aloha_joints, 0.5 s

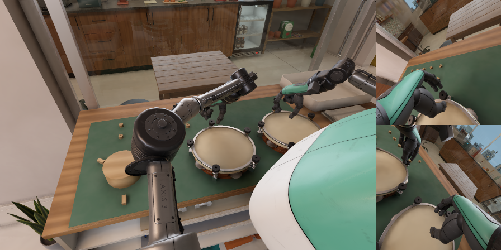R joints 117 66 -81 99 90 -68 8, 630 -269 122, -1 0 -100, 90 43 -1, 36, tips 15 21 124, 24 73 126, 7 72 125, -10 40 66, -22 39 60. L joints 129 4 -104 67 76 -90 96, 685 -4 99, 0 0 -100, -81 -58 0, 32, tips 15 -23 124, 24 -70 126, 7 -70 126, -9 -40 66, -21 -39 59. Torso joints 112. Base. Camera 112 214 569, 75 -16 -64, -22 -98 -1
[2.252, 0.078, -1.819, 1.167, 1.328, -1.577, 1.675, 0.33, 0.015, -0.023, 0.124, 0.024, -0.070, 0.126, 0.007, -0.070, 0.126, -0.009, -0.040, 0.066, -0.021, -0.039, 0.059, 2.038, 1.159, -1.421, 1.729, 1.577, -1.195, 0.144, 0.38, 0.015, 0.021, 0.124, 0.024, 0.073, 0.126, 0.007, 0.072, 0.125, -0.010, 0.040, 0.066, -0.022, 0.039, 0.060, 0.112, 0.000, 0.000, 0.000]

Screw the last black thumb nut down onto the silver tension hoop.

[2.222, 0.095, -1.823, 1.196, 1.303, -1.538, 1.664, 0.04, 0.015, -0.029, 0.124, 0.023, -0.062, 0.125, 0.007, -0.063, 0.126, -0.010, -0.041, 0.065, -0.021, -0.039, 0.059, 2.038, 1.159, -1.421, 1.728, 1.577, -1.195, 0.143, 0.38, 0.015, 0.021, 0.125, 0.024, 0.073, 0.126, 0.007, 0.072, 0.125, -0.010, 0.040, 0.065, -0.022, 0.039, 0.060, 0.112, 0.000, 0.000, 0.000]
